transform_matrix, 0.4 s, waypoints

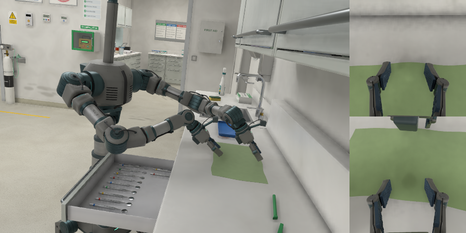R 603 162 130, 61 47 -64, 61 -79 0, 63. L 759 255 132, 57 28 -77, 45 -89 1, 64. Base. Camera 1146 -945 609, -57 78 -27, 79 61 9
right matrix: 0.508 0.608 0.610 0.603 0.387 -0.794 0.469 0.162 0.769 -0.002 -0.639 0.130; gripper: 0.063
left matrix: 0.688 0.452 0.568 0.759 0.353 -0.892 0.282 0.255 0.634 0.006 -0.773 0.132; gripper: 0.064
base: 0.000 0.000 0.000

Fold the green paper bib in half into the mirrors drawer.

right matrix: 0.509 0.607 0.610 0.602 0.386 -0.794 0.469 0.162 0.769 -0.003 -0.639 0.108
left matrix: 0.688 0.451 0.568 0.759 0.352 -0.892 0.282 0.254 0.634 0.006 -0.773 0.109
